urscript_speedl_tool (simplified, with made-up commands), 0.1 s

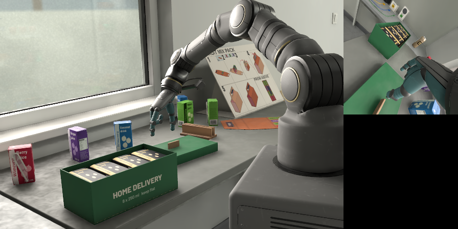R -40 308 1141, 0 100 0, -74 0 -68, 43, tips 13 1 105, 12 77 105, 5 37 62. Base. Camera 408, -1 23 97, 100 4 0

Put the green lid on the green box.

speedl(in_tool([-0.031, -0.091, 0.020, 0.00, 0.00, 0.00]), a=5)
rq_move(118)
set_thumb([0.000, 0.000, 0.000])
set_index([0.000, 0.000, 0.000])
set_middle([0.000, 0.000, 0.000])
set_base([0.000, 0.000, 0.00])
